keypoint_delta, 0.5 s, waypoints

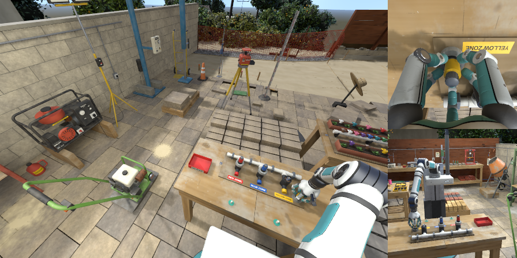R 674 933 367, 0 100 0, -22 0 98, 37, tips 0 -27 146, 26 -8 146, 16 21 146, -15 21 146, -25 -8 146. Base. Camera 982, 0 69 73, 100 0 0

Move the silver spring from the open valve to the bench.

R500460501501500495499500504t500500500i501500500m502502501r499502500l498499500 B500500500
